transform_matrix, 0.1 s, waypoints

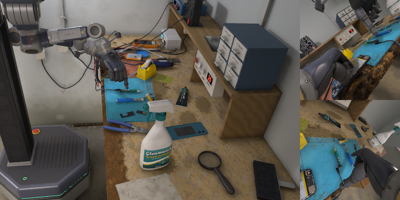R 409 -144 66, 0 0 -100, 65 -76 0, 72, tips 15 -12 123, 16 105 124, 6 43 75, -10 40 66, -21 39 60. L 417 29 19, 50 -29 -81, -71 40 -58, 0, tips 21 -44 81, 17 -49 125, 6 -44 75, -10 -40 66, -22 -38 60. Base. Camera 326 -1208 754, 18 79 -59, 98 -16 8
right matrix: 0.764 0.646 -0.001 0.409 0.646 -0.764 -0.002 -0.144 -0.002 0.001 -1.000 0.066; gripper: 0.072; thumb: 0.015 -0.012 0.123; index: 0.016 0.105 0.124; middle: 0.006 0.043 0.075; ring: -0.010 0.040 0.066; little: -0.021 0.039 0.060
left matrix: -0.496 -0.707 0.504 0.417 -0.868 0.403 -0.289 0.029 0.001 -0.581 -0.814 0.019; gripper: 0.000; thumb: 0.021 -0.044 0.081; index: 0.017 -0.049 0.125; middle: 0.006 -0.044 0.075; ring: -0.010 -0.040 0.066; little: -0.022 -0.038 0.060
base: 0.000 0.000 0.000

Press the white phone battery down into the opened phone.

right matrix: 0.764 0.646 -0.002 0.409 0.646 -0.764 -0.002 -0.144 -0.003 0.000 -1.000 0.066; thumb: 0.015 -0.013 0.123; little: -0.021 0.039 0.059
left matrix: -0.498 -0.712 0.495 0.419 -0.867 0.408 -0.285 0.034 0.001 -0.571 -0.821 0.022; index: 0.018 -0.042 0.123; ring: -0.010 -0.041 0.066
base: 0.000 0.001 0.000
